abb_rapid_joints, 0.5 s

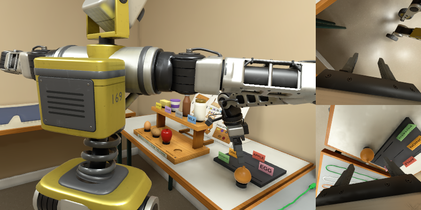R joints 95 91 -120 134 -119 83 -47, 275 -392 126, 2 -26 -97, 100 8 0, 85. L joints 93 73 -108 119 -97 76 -32, 360 311 143, 0 0 -100, -98 -19 0, 59. Torso joints 453. Base. Camera -445 -295 462, 93 28 -24, 30 -95 3
T_ROB_R: MoveAbsJ [95.4,90.6,-119.6,133.6,-118.9,82.9,-46.6], vmax, fine, tool0;
T_ROB_R: g_MoveTo 85.5;
T_ROB_L: MoveAbsJ [92.6,72.9,-108.3,119.2,-97.4,75.8,-32.1], vmax, fine, tool0;
T_ROB_L: g_MoveTo 58.8;
Set_torso [452.7];
Set_base [0.0,0.0,0.0];

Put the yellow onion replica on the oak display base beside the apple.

T_ROB_R: MoveAbsJ [92.5,91.0,-121.5,131.6,-122.3,78.8,-46.9], vmax, fine, tool0;
T_ROB_L: MoveAbsJ [92.6,72.8,-108.4,119.2,-97.4,75.8,-32.1], vmax, fine, tool0;
Set_base [0.2,0.0,0.0];
